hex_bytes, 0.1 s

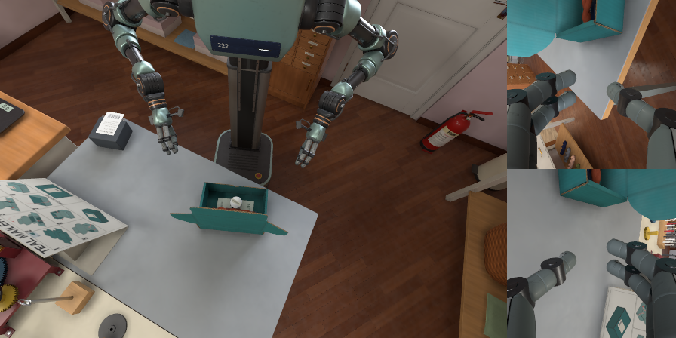R -250 750 441, 29 61 -74, -5 -76 -64, 30, tips 0 -24 146, 12 23 147, -12 23 147. L 224 747 404, -40 61 -69, 6 77 64, 30, tips 0 24 146, 12 -23 147, -12 -23 147. Base. Camera 914, 6 90 44, 100 -7 0

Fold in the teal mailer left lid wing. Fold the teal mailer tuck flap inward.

8188027FF800800800C288008008008008008008008008007EA8067F0800800800C2D8008008008008008008008008007F7811803
